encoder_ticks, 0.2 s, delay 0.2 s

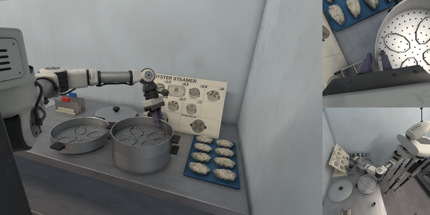R joints -37 90 90 89 68 78 51, 764 -161 98, -16 -39 -91, -98 20 9, 25. Torso joints 623. Base. Camera 21 -374 483, 89 25 -37, 29 -95 6
1631,3068,3073,3055,2826,2937,2629,25,623,0,0,2048

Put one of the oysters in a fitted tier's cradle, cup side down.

1633,3079,3064,3052,2815,2950,2625,25,623,0,0,2048
